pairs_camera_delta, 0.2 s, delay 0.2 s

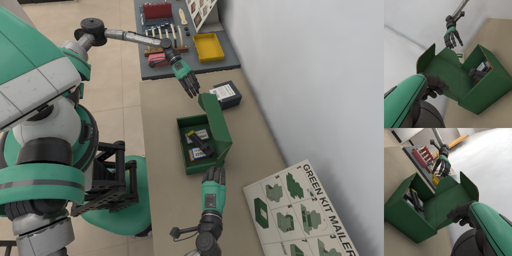R 76 201 691, 30 1 95, -11 -99 4, 88, tips 15 -4 124, 21 99 126, 4 98 125, -13 99 121, -28 99 105. L -11 -173 911, 46 69 56, -23 -51 83, 88, tips 15 4 124, 21 -99 125, 4 -98 125, -13 -99 122, -28 -97 106. Base. Camera 1645, 2 -51 -86

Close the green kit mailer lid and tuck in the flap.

R: position x=+7 y=-10 z=-17 rotation rx=-5.2 ry=+2.3 rz=+16.7 thumb thumb_x=+0 thumb_y=+0 thumb_z=+0 middle middle_x=+0 middle_y=+0 middle_z=+0 ring ring_x=+0 ring_y=+0 ring_z=+0 little little_x=+0 little_y=+0 little_z=+0 | L: position x=+5 y=-14 z=-15 rotation rx=+2.4 ry=-14.7 rz=-9.5 grip=+1 thumb thumb_x=+0 thumb_y=+0 thumb_z=+0 middle middle_x=+0 middle_y=+0 middle_z=+0 ring ring_x=+0 ring_y=+0 ring_z=+0 little little_x=+0 little_y=-2 little_z=-1 | base forward=+0 left=+0 turn_left=+0.0
